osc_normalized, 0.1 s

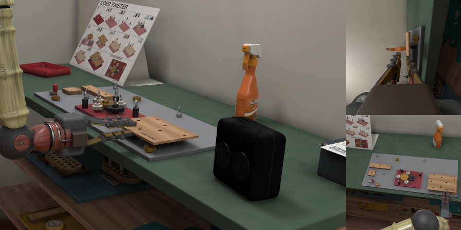R 526 -228 63, 98 18 -2, -2 1 -100, 16. Base. Camera 68 -1362 435, 44 86 -26, 89 -44 7

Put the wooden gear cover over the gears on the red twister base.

[0.031, 0.005, -0.040, 0.000, 0.000, 0.000, 0.76, 0.000, 0.000, 0.000]
